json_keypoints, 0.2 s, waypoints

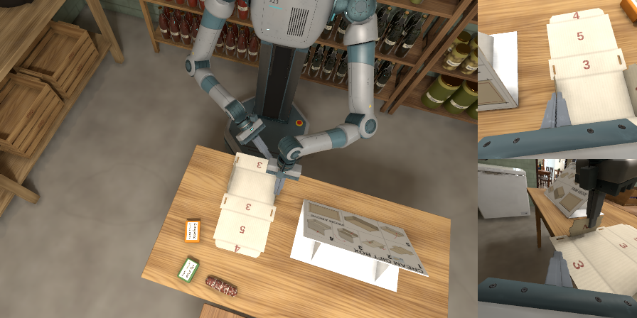R 492 59 18, 42 73 -54, 86 -50 0, 0. L 654 129 47, 32 1 -95, 0 -100 -1, 1. Base. Camera 1125 65 1305, -41 -9 -91, -26 97 2
{"right": {"points": [441.5, -28.4, 82.6, 483.7, 64.1, 18.2, 501.0, 54.0, 18.1]}, "left": {"points": [616.2, 128.1, 160.7, 654.3, 118.4, 46.8, 654.3, 139.1, 47.0]}, "base": [0.0, 0.0, 0.000]}

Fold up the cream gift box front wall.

{"right": {"points": [445.4, -28.2, 98.3, 488.1, 64.4, 34.3, 505.4, 54.2, 34.3]}, "left": {"points": [615.2, 127.6, 160.3, 652.9, 117.4, 46.3, 653.0, 138.5, 46.4]}, "base": [-0.2, 0.0, 0.000]}
